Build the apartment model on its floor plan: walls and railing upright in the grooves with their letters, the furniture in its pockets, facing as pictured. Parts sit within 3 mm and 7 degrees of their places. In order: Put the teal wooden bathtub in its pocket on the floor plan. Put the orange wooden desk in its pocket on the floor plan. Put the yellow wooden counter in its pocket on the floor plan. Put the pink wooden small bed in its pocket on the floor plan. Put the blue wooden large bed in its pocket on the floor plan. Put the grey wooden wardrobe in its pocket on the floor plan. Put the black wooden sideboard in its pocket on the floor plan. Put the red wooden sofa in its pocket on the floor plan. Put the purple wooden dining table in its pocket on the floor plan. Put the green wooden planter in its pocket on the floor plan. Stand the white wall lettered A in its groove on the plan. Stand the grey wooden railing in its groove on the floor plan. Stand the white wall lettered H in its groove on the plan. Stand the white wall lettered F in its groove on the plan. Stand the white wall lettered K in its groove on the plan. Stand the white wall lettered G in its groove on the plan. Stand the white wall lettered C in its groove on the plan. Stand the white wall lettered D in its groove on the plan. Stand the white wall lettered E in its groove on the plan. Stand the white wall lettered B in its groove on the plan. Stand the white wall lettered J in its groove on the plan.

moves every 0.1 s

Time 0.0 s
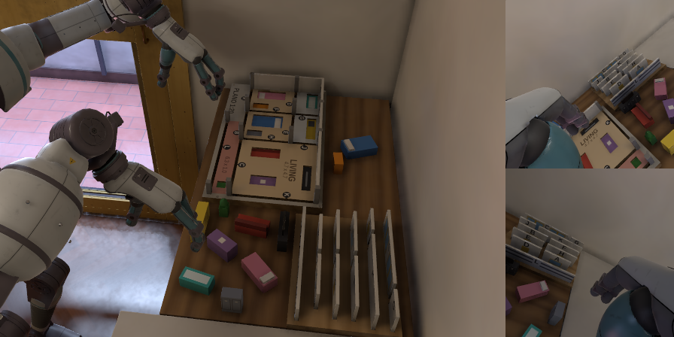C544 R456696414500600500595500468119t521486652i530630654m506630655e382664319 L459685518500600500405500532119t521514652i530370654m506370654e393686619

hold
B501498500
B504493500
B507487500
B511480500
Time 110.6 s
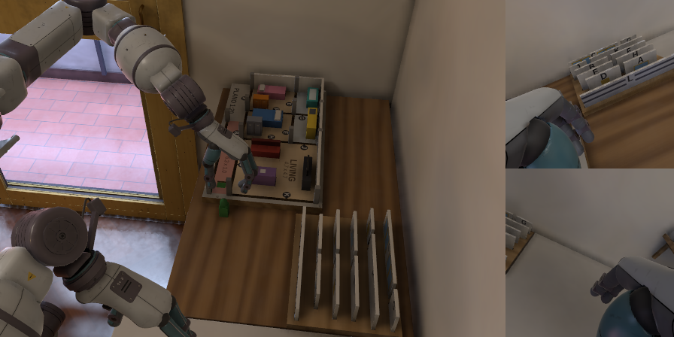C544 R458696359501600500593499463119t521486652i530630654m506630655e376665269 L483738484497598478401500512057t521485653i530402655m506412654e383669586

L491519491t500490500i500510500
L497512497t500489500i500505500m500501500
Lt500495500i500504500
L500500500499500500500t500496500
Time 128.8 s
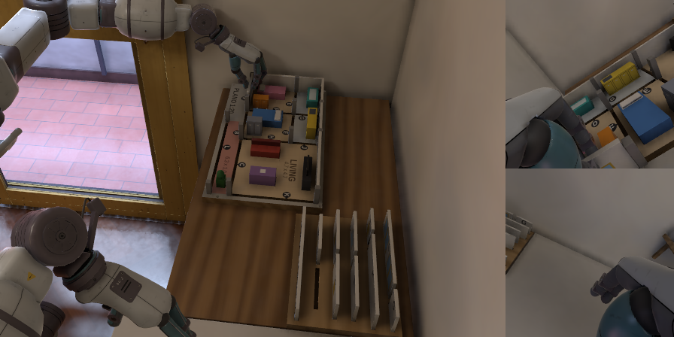C544 R458696359501600499593499463119t521486652i530630654m506630655e376665269 L496741602514599498402514512002t521453653i529431655m506430654e353677591

L499505500m500506498
hold
hold
hold
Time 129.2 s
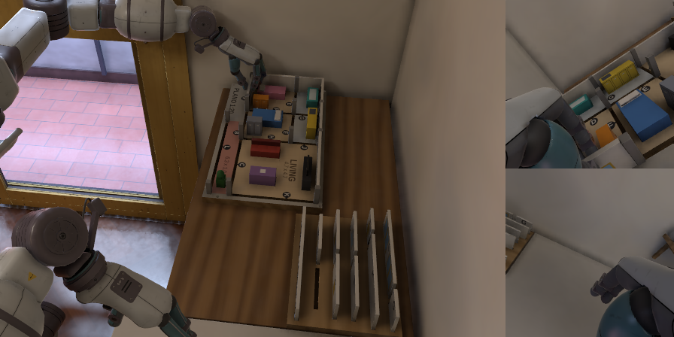C544 R458696358501600499593499463119t521486652i530630654m506630655e376665269 L496742602514599498402514512003t521453653i529431655m506430654e352677591

L500501500t502487496i500510497m500504499
Lt500498500i500502500m500501500
Lt500501500i500499500m500499500
hold
L500499500t500500499i500499499m500499499
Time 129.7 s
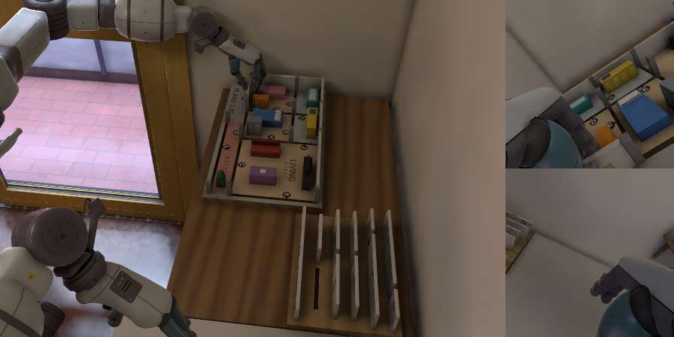C544 R458696358501600499593499463119t521486652i530630654m506630655e376665269 L496742602514599498402514512006t521456653i529429655m506429654e352677591

L500497500t500500499i500499500m500499500
L500490498t500504500i500496500m500496500
L501482494t500502500m500498500
L503475482t500504500i500495500m500496500e498499500
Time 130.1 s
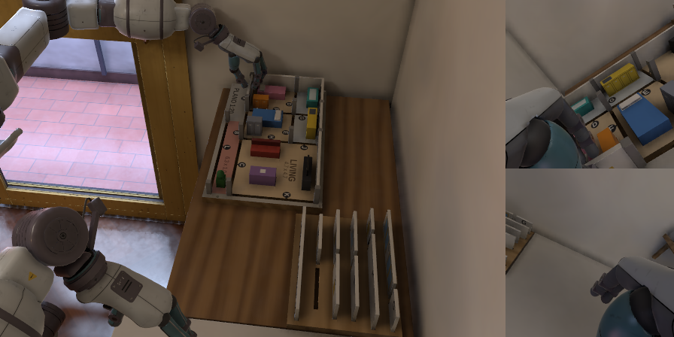C544 R458696359501600499593499463119t521486652i530630654m506630655e377665270 L496738601514599498402514512012t521458653i529426655m506426654e352676591

L506474469
L509478456
L510486448
L511492443t501501501i501500500e509495500
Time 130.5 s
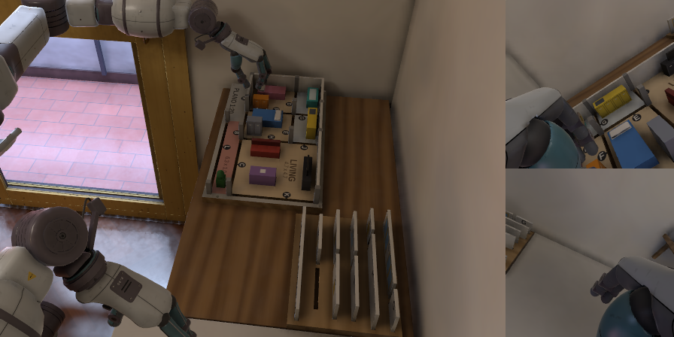C544 R458696358501600499593499463119t521486652i530630654m506630655e376665269 L499730586514599498402514511017t521460653i529423655m505424654e353674591

L510497442e512498499
L510500443e515498499
L510502443e518497499
L511502443e521497498
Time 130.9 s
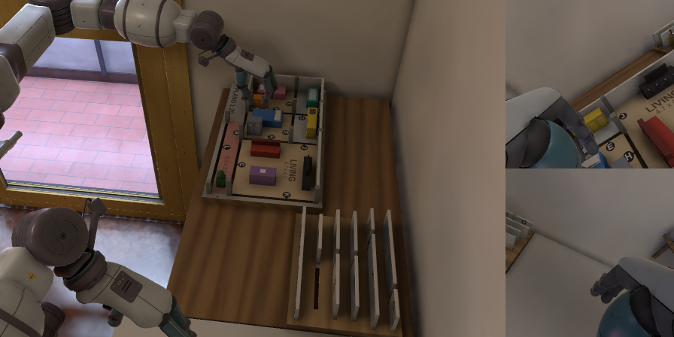C544 R458696359501600499593499463119t521486652i530630654m506630655e377665270 L503729563514599498402514511018t522461654i530423655m505424654e358673591

L511503443e523497498
L510503443e525497497
L510503443e528497496
L510503443e531498493
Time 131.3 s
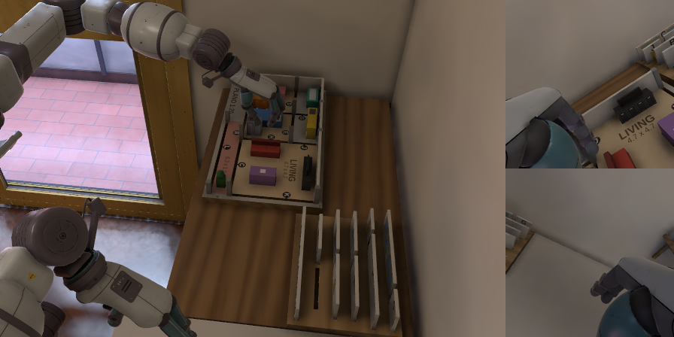C544 R458696359501600499593499463119t521486652i530630654m506630655e377665270 L507730540514599498402514511018t522461654i530423655m505423654e369671589

L511503443500500499500e533498492
L510503443e535498490
L510503443e537498489
L510502444
